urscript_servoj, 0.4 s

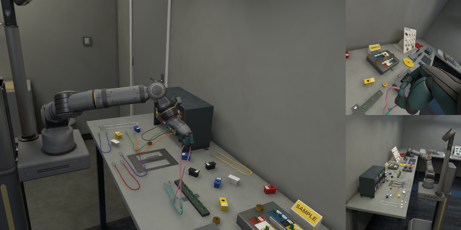R joints 90 62 88 68 90 -69 -112, 444 -463 259, 25 4 -97, 16 -99 0, 0, tips 15 31 90, 16 43 92, 5 38 53. Torso joints 585. Base. Camera -6 -1192 706, 44 82 -36, 89 -45 5
servoj([1.5731, 1.0844, 1.5317, 1.1864, 1.5714, -1.2011, -1.9513])
rq_move(255)
set_thumb([0.015, 0.031, 0.090])
set_index([0.016, 0.043, 0.092])
set_middle([0.005, 0.038, 0.053])
set_torso([0.585])
set_base([0.000, 0.000, 0.0000])

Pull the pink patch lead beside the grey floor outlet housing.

servoj([1.3909, 1.1685, 1.4475, 0.9915, 1.5198, -1.1619, -1.9758])
set_thumb([0.016, 0.039, 0.086])
set_index([0.018, 0.035, 0.086])
